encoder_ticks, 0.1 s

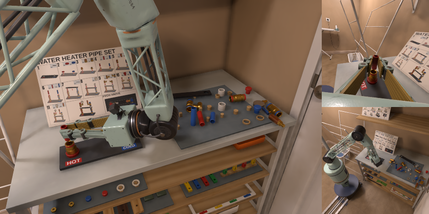R joints 23 50 117 52 86 10, 575 58 126, -23 95 -20, 97 23 0, 21. Torso joints 11. Base. Camera 137 -496 623, 75 35 -55, 40 -92 -4
2310,2617,3380,2641,3029,2166,21,11,0,0,2048

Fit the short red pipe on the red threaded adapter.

2310,2614,3383,2643,3025,2167,0,11,0,0,2048
